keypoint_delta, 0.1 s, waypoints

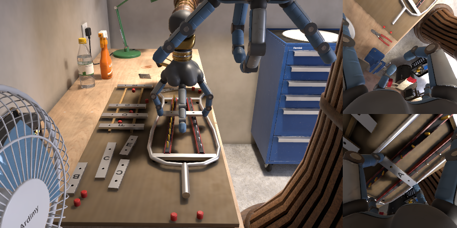R 36 439 909, 1 100 1, 100 -1 -2, 124, tips 0 -69 178, 146 0 158, 0 74 180, -146 0 158. L 125 161 516, 0 100 0, 1 0 100, 36, tips 0 28 163, 146 0 158, 0 -28 163, -146 0 157. Base. Camera 499, 0 44 90, 100 0 0

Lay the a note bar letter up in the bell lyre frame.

R500505500515500500486501500t500517497i501500500m500478498r500499499 L500500500500500505500500496i500500499m500499500r500500500
